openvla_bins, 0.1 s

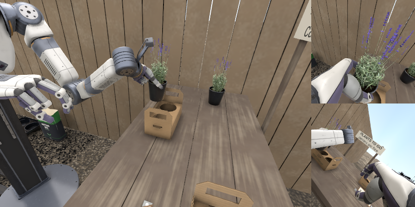R -241 22 378, 52 73 43, 85 -48 -22, 46, tips 15 17 124, 24 78 125, 6 77 125, -10 40 66, -22 39 60. L 3 -94 682, 66 50 56, 35 46 -82, 78, tips 15 -1 124, 23 -97 127, 6 -91 126, -10 -43 56, -22 -42 51. Base. Camera 1241, 2 -87 -48

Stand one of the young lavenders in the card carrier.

128 128 128 128 128 128 122 128 128 128 128 128 128 128 128 128 128 128 128 128 128 128 138 133 126 130 128 127 167 128 128 128 128 128 128 128 128 128 128 128 128 128 128 128 128 128 128
